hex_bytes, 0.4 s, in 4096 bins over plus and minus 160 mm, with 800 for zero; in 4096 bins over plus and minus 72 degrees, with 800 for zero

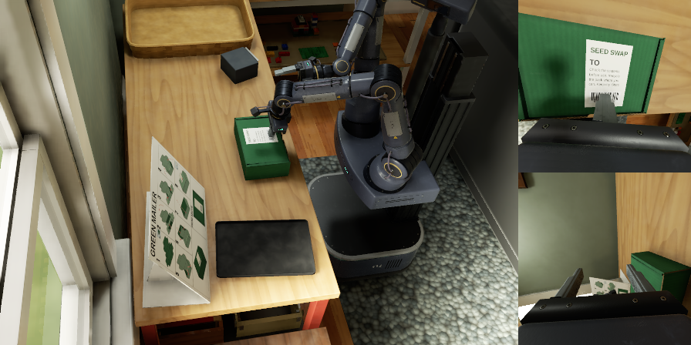R 149 1211 1460, -97 17 -19, 17 99 3, 80. L 130 1328 1325, -11 98 19, -19 -21 96, 0. Base. Camera 2152, 5 76 65, 100 -6 0

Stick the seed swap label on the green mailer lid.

8028008008008008004597B867F460800800800A2E800800800
